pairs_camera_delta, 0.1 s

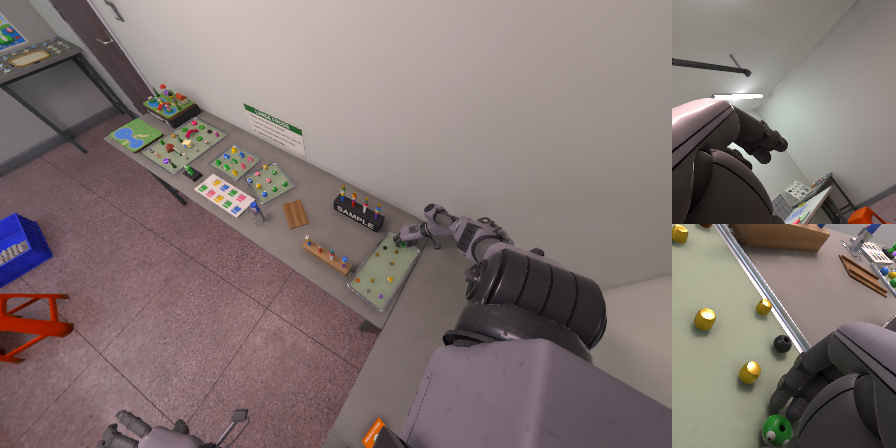R 319 98 1056, 0 50 87, -99 -13 8, 29, tips 15 25 124, 22 69 125, 5 69 125, -11 40 66, -27 38 59. L -378 407 457, -77 14 62, 58 56 59, 96, tips 15 12 123, 26 -105 124, 5 -106 125, -16 -106 122, -40 -102 103. Base. Camera 983, 0 -50 -87

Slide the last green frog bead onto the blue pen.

R: position x=+0 y=+1 z=+0 rotation rx=+0.0 ry=+0.2 rz=+0.0 grip=-1 thumb thumb_x=+0 thumb_y=+1 thumb_z=+0 index index_x=+0 index_y=+0 index_z=+0 ring ring_x=+0 ring_y=+0 ring_z=+0 little little_x=+0 little_y=+0 little_z=+0 | L: position x=+0 y=+0 z=+0 | base forward=+0 left=+0 turn_left=+0.0
